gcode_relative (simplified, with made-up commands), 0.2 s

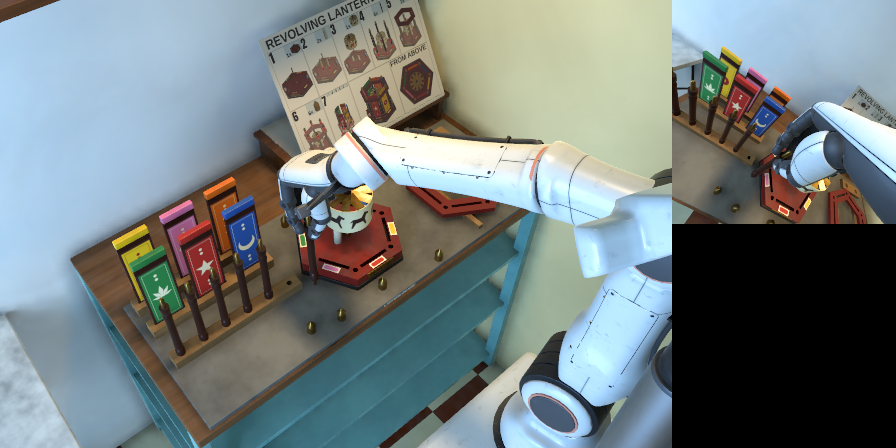R 558 90 224, 0 0 -100, 100 -1 0, 5, tips 21 54 176, 34 79 178, 8 81 178, -14 58 84, -29 54 78. Base. Camera -92 539 1129, 52 -41 -75, -64 -77 -2

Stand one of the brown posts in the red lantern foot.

G91 G1 X4.8 Y-6.1 Z24.4 A0.0 B0.0 C-1.5 S0.0
